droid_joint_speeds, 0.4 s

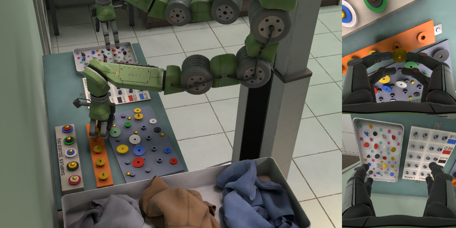R joints 35 -28 94 48 115 153 -10, 395 -419 164, 0 0 -100, 0 100 0, 126, tips 18 -74 147, 18 74 147, -18 74 147, -18 -74 147. L joints -25 9 56 30 38 -115 122, 542 -19 41, 2 -1 -100, -51 -86 0, 25, tips 18 21 131, 18 -20 131, -18 -13 128, -18 13 128. Torso joints 717. Base. Camera 803 1208 1174, -30 -70 -65, -92 38 0

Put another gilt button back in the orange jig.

[0.00, -0.01, 0.01, 0.00, 0.00, 0.00, 0.00, 0.00, 0.000, 0.000, 0.000, 0.000, 0.000, 0.000, 0.000, 0.000, 0.000, 0.000, 0.000, 0.000, 0.03, 0.05, -0.12, 0.02, -0.07, 0.18, -0.12, 0.92, 0.000, 0.000, 0.000, 0.000, 0.000, 0.000, 0.000, 0.000, 0.000, 0.000, 0.000, 0.000, 0.000, 0.000, 0.000, 0.000]
